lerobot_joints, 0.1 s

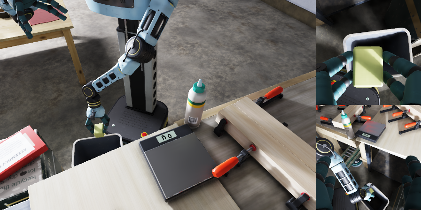R joints 43 40 -19 124 -87 83 -102, 426 -67 1178, 18 81 -56, 97 -25 -5, 112, tips 19 -66 131, 19 66 131, -19 66 131, -19 -66 131. L joints 42 -7 -108 44 -147 57 19, 413 -3 614, 31 15 -94, 41 -91 -1, 39, tips 19 27 131, 19 -29 131, -19 -28 131, -19 28 131. Torso joints 737. Camera 926 486 1511, -64 -22 -74, -34 94 2
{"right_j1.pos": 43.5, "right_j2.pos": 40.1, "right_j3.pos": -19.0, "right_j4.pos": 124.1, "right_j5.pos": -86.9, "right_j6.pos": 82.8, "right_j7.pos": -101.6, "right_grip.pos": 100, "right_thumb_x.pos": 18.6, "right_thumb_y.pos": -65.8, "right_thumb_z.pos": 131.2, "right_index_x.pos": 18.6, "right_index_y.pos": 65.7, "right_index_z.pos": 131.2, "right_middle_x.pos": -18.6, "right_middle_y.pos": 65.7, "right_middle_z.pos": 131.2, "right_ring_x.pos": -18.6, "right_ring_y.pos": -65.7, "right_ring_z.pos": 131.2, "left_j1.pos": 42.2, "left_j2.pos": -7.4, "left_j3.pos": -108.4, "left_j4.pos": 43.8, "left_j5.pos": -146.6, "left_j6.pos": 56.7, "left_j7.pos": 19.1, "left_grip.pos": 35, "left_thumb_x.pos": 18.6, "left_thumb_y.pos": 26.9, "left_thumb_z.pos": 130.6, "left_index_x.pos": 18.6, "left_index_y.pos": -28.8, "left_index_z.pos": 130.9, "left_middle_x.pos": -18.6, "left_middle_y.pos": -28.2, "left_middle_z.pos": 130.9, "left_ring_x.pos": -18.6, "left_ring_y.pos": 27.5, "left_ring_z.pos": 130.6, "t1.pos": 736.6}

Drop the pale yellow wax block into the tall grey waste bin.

{"right_j1.pos": 43.5, "right_j2.pos": 40.0, "right_j3.pos": -19.1, "right_j4.pos": 124.0, "right_j5.pos": -86.9, "right_j6.pos": 82.7, "right_j7.pos": -101.6, "right_grip.pos": 100, "right_thumb_x.pos": 18.6, "right_thumb_y.pos": -65.8, "right_thumb_z.pos": 131.2, "right_index_x.pos": 18.6, "right_index_y.pos": 65.7, "right_index_z.pos": 131.2, "right_middle_x.pos": -18.6, "right_middle_y.pos": 65.7, "right_middle_z.pos": 131.2, "right_ring_x.pos": -18.6, "right_ring_y.pos": -65.7, "right_ring_z.pos": 131.2, "left_j1.pos": 40.4, "left_j2.pos": -10.5, "left_j3.pos": -108.8, "left_j4.pos": 38.0, "left_j5.pos": -146.5, "left_j6.pos": 54.0, "left_j7.pos": 18.0, "left_grip.pos": 22, "left_thumb_x.pos": 18.6, "left_thumb_y.pos": 15.4, "left_thumb_z.pos": 127.6, "left_index_x.pos": 18.6, "left_index_y.pos": -8.9, "left_index_z.pos": 125.4, "left_middle_x.pos": -18.6, "left_middle_y.pos": -9.5, "left_middle_z.pos": 125.4, "left_ring_x.pos": -18.6, "left_ring_y.pos": 8.9, "left_ring_z.pos": 125.2, "t1.pos": 736.6}
